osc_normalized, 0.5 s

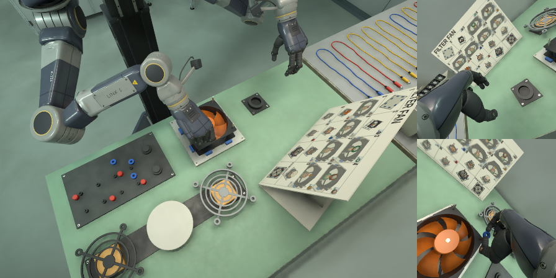R 500 -12 102, 0 1 -100, 95 30 0, 6, tips 18 32 106, 18 61 108, 6 45 64, -10 42 57, -22 42 52. L 422 350 146, 1 0 -100, -100 0 -1, 62, tips 15 -8 124, 23 -85 125, 6 -85 125, -10 -40 66, -22 -39 60. Base. Camera 785 -153 680, -40 24 -88, 51 86 0

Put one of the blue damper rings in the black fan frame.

[0.034, 0.622, -0.030, -0.004, -0.002, 0.067, 1.00, 0.000, 0.000, 0.000, 0.000, 0.000, 0.000, 0.000, 0.000, 0.000, 0.000, 0.000, 0.000, 0.000, 0.000, 0.000, 0.000, 0.002, -0.001, 0.000, 0.000, 0.000, -0.29, 0.000, 0.000, 0.000, 0.000, 0.000, 0.000, 0.000, 0.000, 0.000, 0.000, 0.000, 0.000, 0.000, 0.000, 0.000, 0.000, 0.000, 0.000]
